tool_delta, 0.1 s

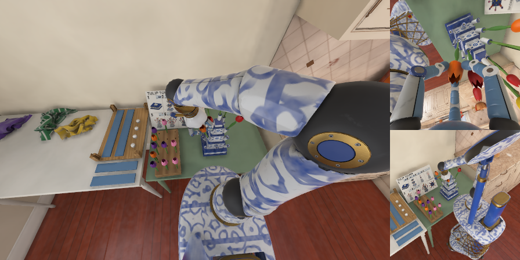R 34 477 339, 32 93 17, 65 -35 68, 28, tips 0 -21 146, 20 11 146, -19 11 146. Base. Camera 866, 0 82 57, 100 0 0

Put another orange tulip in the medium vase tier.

R501500504500500500485t500508497i489494495m511494496 B500500500
